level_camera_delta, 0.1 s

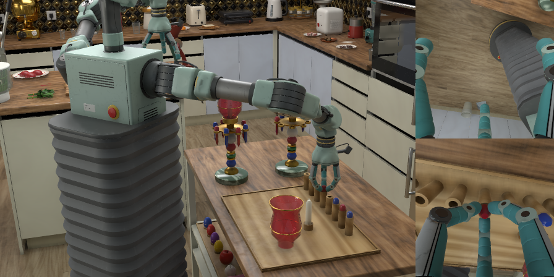R 359 800 1682, 0 100 0, -14 0 -99, 13, tips 0 -14 146, 12 7 146, -14 8 146. L -201 434 2174, 0 100 0, 83 0 -55, 142, tips 0 82 147, 71 -41 147, -71 -41 147. Base. Camera 883, -1 34 94, 100 4 0

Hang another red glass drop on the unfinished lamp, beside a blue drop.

R499486500500500500487t500509495i487493493m512493493 L500500500500500500500 B500500500
